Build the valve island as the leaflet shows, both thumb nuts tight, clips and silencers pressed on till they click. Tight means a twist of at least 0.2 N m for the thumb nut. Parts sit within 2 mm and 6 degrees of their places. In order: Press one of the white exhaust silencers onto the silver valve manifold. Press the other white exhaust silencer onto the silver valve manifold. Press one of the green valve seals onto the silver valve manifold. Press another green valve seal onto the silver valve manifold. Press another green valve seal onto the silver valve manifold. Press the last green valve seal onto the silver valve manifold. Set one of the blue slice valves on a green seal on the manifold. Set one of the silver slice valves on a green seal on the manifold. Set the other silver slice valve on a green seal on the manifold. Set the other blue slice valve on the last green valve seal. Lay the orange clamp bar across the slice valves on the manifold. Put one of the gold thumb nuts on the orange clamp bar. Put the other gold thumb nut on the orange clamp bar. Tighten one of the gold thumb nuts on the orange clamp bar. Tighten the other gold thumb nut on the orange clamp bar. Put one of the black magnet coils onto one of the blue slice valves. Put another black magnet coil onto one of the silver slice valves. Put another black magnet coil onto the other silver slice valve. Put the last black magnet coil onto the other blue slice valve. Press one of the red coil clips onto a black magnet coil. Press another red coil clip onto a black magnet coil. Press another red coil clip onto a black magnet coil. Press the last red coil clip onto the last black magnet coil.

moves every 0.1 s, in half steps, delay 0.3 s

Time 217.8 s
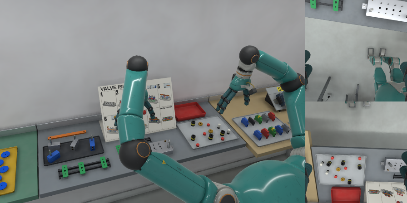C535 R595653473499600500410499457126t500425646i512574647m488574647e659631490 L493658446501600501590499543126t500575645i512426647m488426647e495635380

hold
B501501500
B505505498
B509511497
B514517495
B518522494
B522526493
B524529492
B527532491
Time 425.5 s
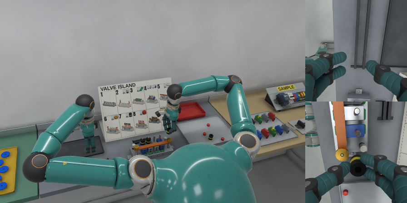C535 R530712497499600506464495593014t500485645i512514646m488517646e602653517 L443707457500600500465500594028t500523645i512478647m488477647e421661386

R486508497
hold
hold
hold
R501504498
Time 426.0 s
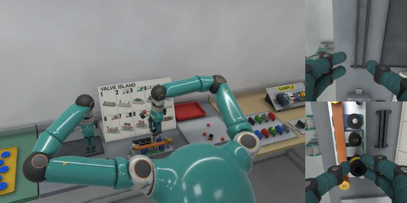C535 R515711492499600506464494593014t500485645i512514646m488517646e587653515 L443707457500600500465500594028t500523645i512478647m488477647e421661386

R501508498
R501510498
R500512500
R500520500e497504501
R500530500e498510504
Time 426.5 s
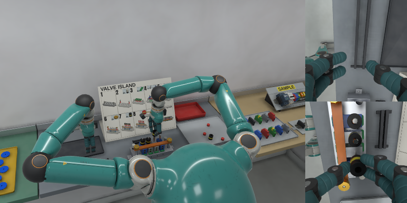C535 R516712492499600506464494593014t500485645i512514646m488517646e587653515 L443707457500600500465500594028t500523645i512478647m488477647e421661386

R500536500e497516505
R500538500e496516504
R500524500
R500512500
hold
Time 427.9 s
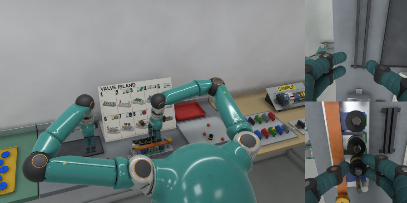C535 R515722492499600506464494593017t500483645i512516646m488518647e586657516 L443707457500600500465500594028t500523645i512478647m488477647e421661386

R537464511
R569470523
R594490531t500499500
R606508534497500501500
R611514537e624512501
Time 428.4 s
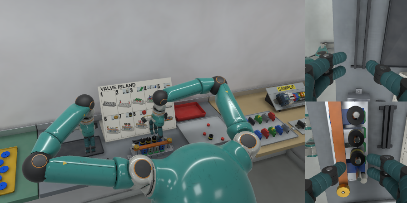C535 R519717493499600506464494593030t500476645i512523646m488524647e590655516 L442707457500600500465500594028t500523645i512478647m488477647e421661386

R613516538e628510489
R612516535e622510478
R612516535
R612516535
R612514535498500499500
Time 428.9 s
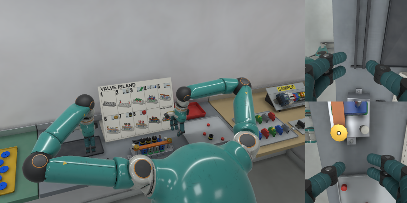C535 R547718503497600505464494593031t500475645i512524646m488524647e622657518 L443707457500600500465500594028t500523645i512478647m488477647e421661386

R612514535
R609514536
R599514533
R584514528
R556518518
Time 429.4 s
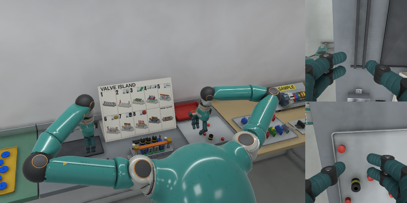C535 R578722513497600504464495593031t500475645i512524646m488524647e654661504 L443707457500600501465500594028t500523645i512478647m488477647e421661386

R529520510498500499500
R512514504
hold
hold
hold
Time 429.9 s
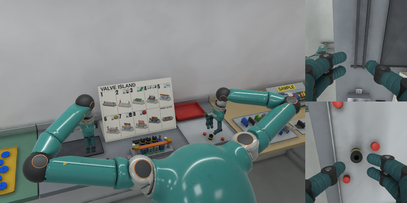C535 R597726519498600504464496593031t500475645i512524646m488524647e669663491 L443707457500600500465500594028t500523645i512478647m488477647e421661386

R498514499
R498528499502500501500
R498534499
R500536500
R500532500
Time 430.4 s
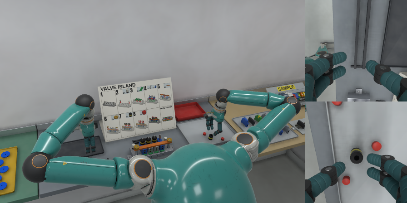C535 R597729519498600504464496593031t500475645i512524646m488524647e669663491 L443707457500600500465500594028t500523645i512478647m488477647e421661386

R500524500
R498514499
hold
R500500500
hold
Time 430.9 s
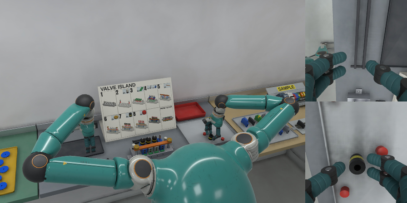C535 R597737519497600504464495593031t500475645i512524646m488524647e668665492 L443707457500600500465500594028t500523645i512478647m488477647e421661386

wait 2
Rt500505500i500496500m500495500
R500502500
Rt500505500i500496500m500495500
Rt500505500i500496500m500495500
Rt500505500i500496500m500495500
Rt500505500i500496500m500495500
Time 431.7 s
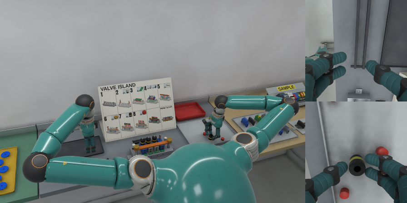C535 R597737519497600504464495593024t500480645i512521646m488520647e668665492 L443707457500600500465500594028t500523645i512478647m488477647e421661386

Rt500499500i500496501m500500499
R500498500i500496500m500500499
R500484500t500505498i500499499m500495498
R500468500t500511496i500497498m500492498
R500464500t500513496i500496498m500491498
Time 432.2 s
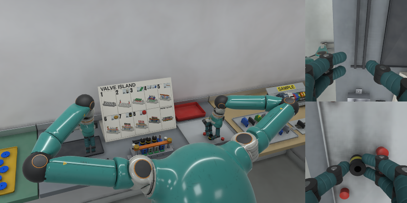C535 R597737519497600504464495593018t500482646i512516647m488517647e668665492 L443707457500600500465500594028t500523645i512478647m488477647e421661386

R500470500t500511497i500494498
R500484500t500509497m500490497
R500494500
hold
hold
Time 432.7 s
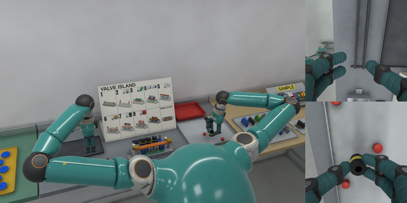C535 R597730519497600505464495593015t500485646i512516646m488517647e669664491 L443707457500600500465500594028t500523645i512478647m488477647e421661386

R482496496501500498500e486494515
R461490489e474492530
R437482482501500498500
R418478473501500498500
R401472469503500499500
R393470467503500499500
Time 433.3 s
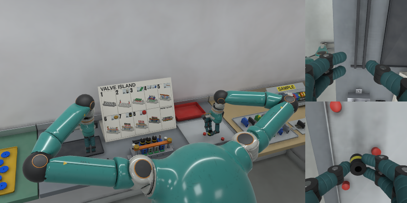C535 R593729518498600505464495593015t500484646i512516646m488517647e666663494 L443707457500600500465500594028t500523645i512478647m488477647e421661386

R390468466502500496500e383482565
R390470466e377474551
R388470465501500498500
R391470464503500499500
R391468464503500499500
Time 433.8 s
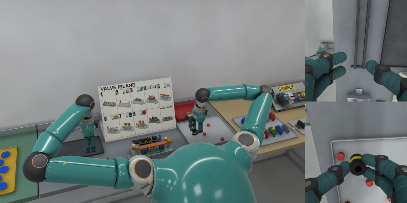C535 R567721510500600507464494593015t500484646i512516646m488517647e642660512 L443707457500600500465500594028t500523645i512478647m488477647e421661386

R393470467503500499500
R401472469e391476491
R416478472501500498500
R440492482m500489496
R467504490i500493498
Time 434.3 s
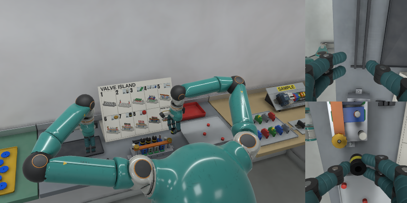C535 R537713500503600508464493593015t500484646i512516646m488517647e607654518 L443707457500600500465500594028t500523645i512478647m488477647e421661386

R487506496t500510496i500493497
hold
hold
Rt500509496i500495498m500490496
hold
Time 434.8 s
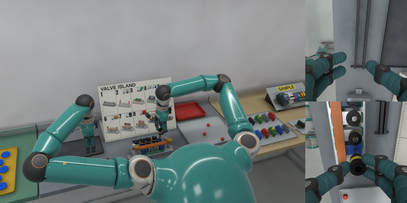C535 R523711495504600509464493593015t500484646i512515646m488516647e592652516 L443707457500600500465500594028t500523645i512478647m488477647e421661386

R501502503
R501506503
R500510500
R500512500
R500522500
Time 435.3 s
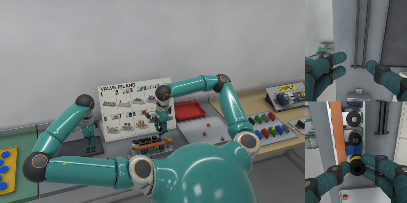C535 R523711495503600509464493593015t500484645i512515646m488516647e592652516 L443707457500600500465500594028t500523645i512478647m488477647e421661386

R500532500
R500536500
R500534500
R500524500
R500514500
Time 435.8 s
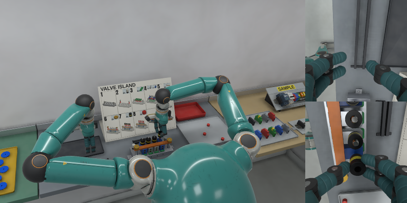C535 R523717495503600509464493593015t500484645i512515646m488516647e591655517 L443707457500600500465500594028t500523645i512478647m488477647e421661386

hold
hold
hold
R500500500t500504498i500497499m500495498
R500498500t500499500i500499500m500499500
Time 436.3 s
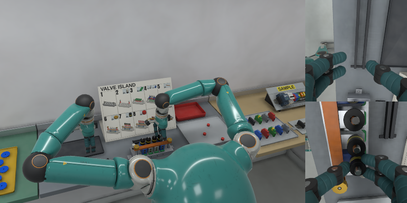C535 R523722495503600509464493593015t500484645i512515646m488516647e591658518 L443707457500600500465500594028t500523645i512478647m488477647e421661386

Rt500499500i500502500m500501500
Rt500498500i500503500m500503500
Rt500497500i500504500m500504500
R500496500t500495500i500505500m500505500
R504482502i500503500m500503500
R513470506
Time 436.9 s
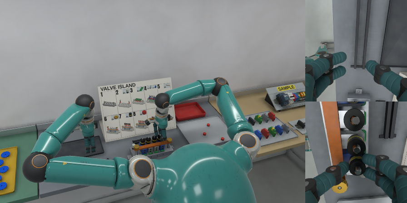C535 R523722495503600509464493593019t500482646i512517646m488518647e591658518 L443707457500600500465500594028t500523645i512478647m488477647e421661386

R539474519499500502500i500501501e550484502
R570486535e588490508
R594504544498500504500i500501500
R603516549
R607522550497500501500
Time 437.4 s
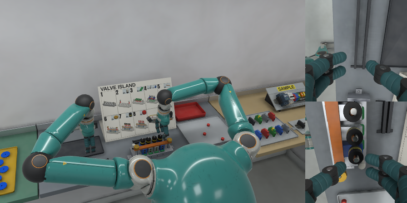C535 R527717497503600509464493593028t500477646i512521646m488522647e596655518 L442707457500600500465500594028t500523645i512478647m488477647e421661386

R607522550497500501500
R609522550497500501500e621516468
R608520549497500501500e614512458
R605520550497500501500e609514451
R605520550497500501500e596510445
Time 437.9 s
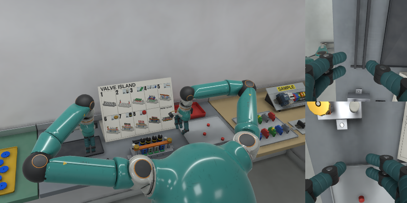C535 R554721511500600507464494593028t500477646i512522646m488522647e628660517 L443707457500600500465500594028t500523645i512478647m488477647e421661386

R596520545497500501500
R583516539499500502500
R556520526
R529522514500500500500
R510516507
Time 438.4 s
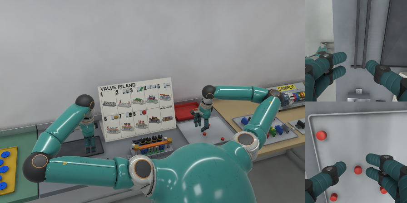C535 R582726524498600504464495593028t500477646i512522646m488522647e656663504 L443707457500600500465500594028t500523645i512478647m488477647e421661386

R502506501
hold
hold
R498512499t500501500m500499500
R496524498t500504499i500498500m500496499
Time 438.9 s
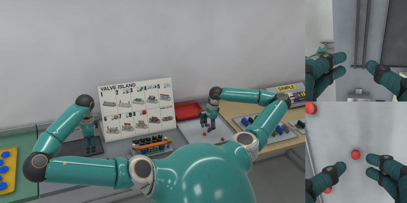C535 R590730528498600504464495593028t500477646i512522646m488522647e662664499 L443707457500600500465500594028t500523645i512478647m488477647e421661386

R498532499t500502500m500498500
R498534499t500504499i500497499m500496499
R498530499t500499500i500499500m500501500
R500524500t500499500m500501500
R500514500
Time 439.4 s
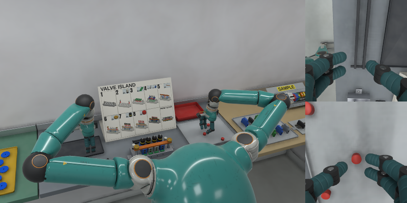C535 R590735528498600504464495593024t500479645i512521646m488519646e661666500 L443707457500600500465500594028t500523645i512478647m488477647e421661386

hold
hold
hold
Rt500504500i500496500m500496500
R500502500
Rt500504500i500496500m500496500
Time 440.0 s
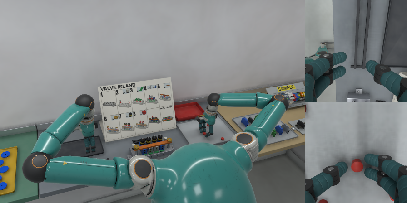C535 R590740528498600504464495593024t500479645i512520646m488520646e661667501 L443707457500600500465500594028t500523645i512478647m488477647e421661386

Rt500504500i500496500m500496500
Rt500504500i500496500m500496500
Rt500504500i500496500m500496500
Rt500499500i500496500m500501500
Ri500496500
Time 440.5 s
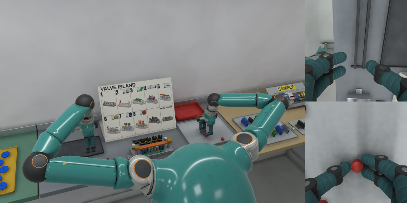C535 R590740528498600504464495593013t500484645i512515646m488515646e661667501 L443707457500600500465500594028t500523645i512478647m488477647e421661386

Rt500501500i500500499m500498500
R500498500t500506499i500498499m500495499
R500484500t500508497i500497498m500494498
R500468500t500506498i500496499
R502464501t500506498i500495499m500494498
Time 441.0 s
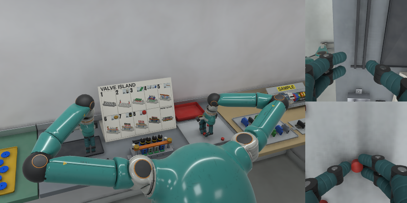C535 R590740528498600504464495593012t500484645i512511646m488515647e661667501 L443707457500600500465500594028t500523645i512478647m488477647e421661386

R500470500t500507497i500494498m500493497
R500484500
Rt500508497m500492498
hold
hold
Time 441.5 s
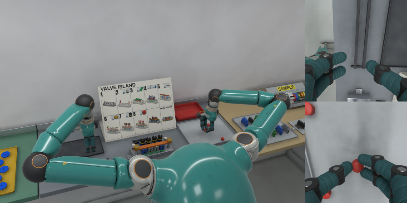C535 R590733528497600504464495593008t500487645i512511646m488513646e661666500 L443707457500600500465500594028t500523645i512478647m488477647e421661386

R483494494t500509497i500494498m500492497
R463488484
R440482473t500509496e457488532
R421476466m500491496
R405470458t500510496
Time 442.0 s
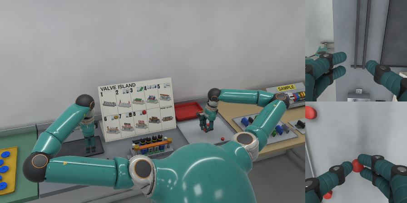C535 R587732527498600504464495593008t500487645i512510646m488513647e661665500 L443707457500600500465500594028t500523645i512478647m488477647e421661386

R400468455
R395468455
R395468455t500510496i500493497e393476536
R396466453m500490496
R398466454
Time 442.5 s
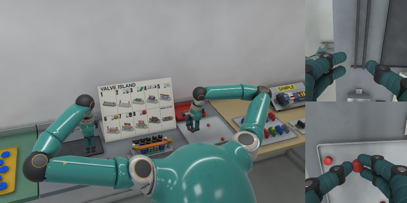C535 R564724516498600504464495593007t500487645i512510646m488513647e643663512 L443707457500600500465500594028t500523645i512478647m488477647e421661386

R396468453t500511495
R394468452
R395466455
R395466455e390472479
R396468453
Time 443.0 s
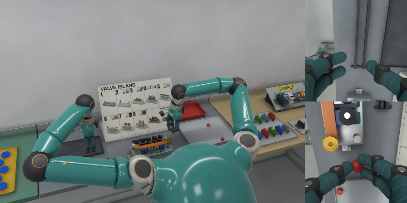C535 R536716503498600504464496593007t500487645i512510646m488513647e613657519 L443707457500600500465500594028t500523645i512478647m488477647e421661386

R400472455
R412494461
R430520470
R460534482
R486532493
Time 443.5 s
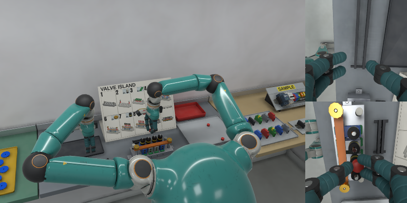C535 R508707490498600504464496593007t500487645i512510646m488513647e583651513 L443707457500600500465500594028t500523645i512478647m488477647e421661386

R498520499
R502508501
R502500501499500502500
hold
R500500500
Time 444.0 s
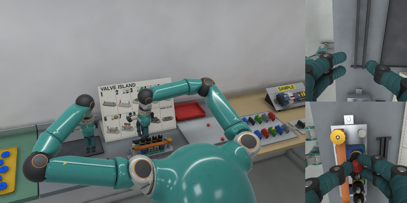C535 R500714487498600504464496593007t500487645i512510646m488513647e572655510 L443707457500600500465500594028t500523645i512478647m488477647e421661386

R500504500502500501500
R501508498
R501510498
R500510500
R500512500
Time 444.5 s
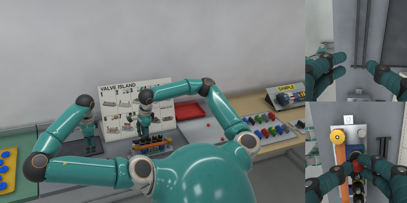C535 R501715487497600504464495593007t500487645i512510646m488513647e573655510 L443707457500600500465500594028t500523645i512478647m488477647e421661386

R500514500
R500514500
R500514500e500500500
Rt500510496i500494498m500489495
hold
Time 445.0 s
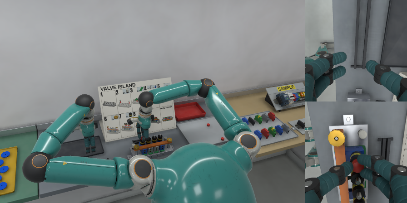C535 R501718486497600504464495593007t500487645i512510646m488513647e573657511 L443707457500600500465500594028t500523645i512478647m488477647e421661386

hold
hold
R500500500
R500494500
R500494500
hold
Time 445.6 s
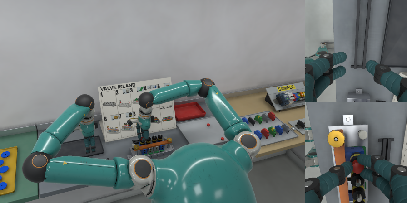C535 R501718486497600504464495593007t500487645i512510646m488512646e573656511 L443707457500600500465500594028t500523645i512478647m488477647e421661386

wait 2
Rt500506498i500497499m500495498
R500500500t500501500i500501500m500499500
Rt500499500i500502500m500501500
Rt500497500i500503500m500502500
Rt500496500i500503500m500503500
R500496500t500494500i500507500m500506500
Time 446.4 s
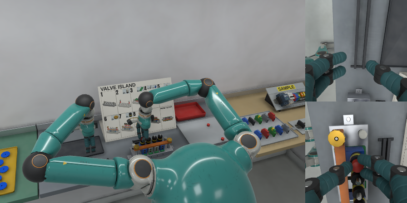C535 R501718486497600504464495593009t500486646i512510646m488513646e573656511 L443707457500600500465500594028t500523645i512478647m488477647e421661386

R504480502i500507500m500507500
R514464507m500503500
R544470524
R574486539
R595502551e600500532
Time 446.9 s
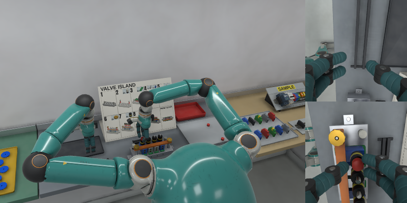C535 R501716487497600504464495593021t500480646i512517646m488519647e573655511 L443707457500600500465500594028t500523645i512478647m488477647e421661386

R606510557e611506528
R609514556e616512522
R609514556e621514513
R608514558e617514502
R608514558e615516492
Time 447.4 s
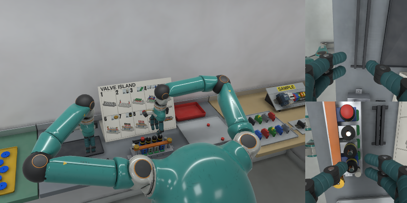C535 R521713498496600504464495593024t500479646i512520646m488520647e595654517 L443707457500600500465500594028t500523645i512478647m488477647e421661386

R608516558499500497500e611516483
R605516558
R602516559
R602518564
R601520567
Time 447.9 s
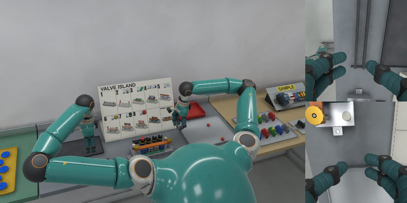C535 R550717513497600504464495593024t500479646i512520646m488520647e627658517 L443707457500600500465500594028t500523645i512478647m488477647e421661386

R598522568
R594522571
R593524573e545506467
R585522567e534500472
R574520559e525508481
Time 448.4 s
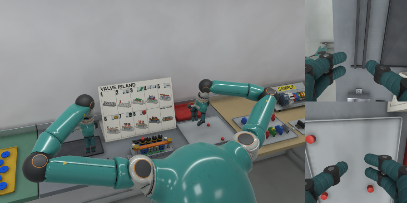C535 R578722531497600504464495593024t500479646i512520646m488520647e652663507 L443707457500600500465500594028t500523645i512478647m488477647e421661386

R549522540e513510491
R526526520e507504495
R510514507e504502497
R504504502
hold
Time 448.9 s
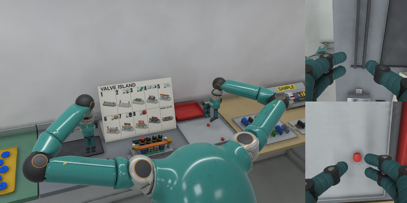C535 R598728548497600504464495593024t500479646i512520646m488520647e660665501 L443707457500600500465500594028t500523645i512478647m488477647e421661386

hold
R496512498
R496526498
R496534498498500499500
R498536499
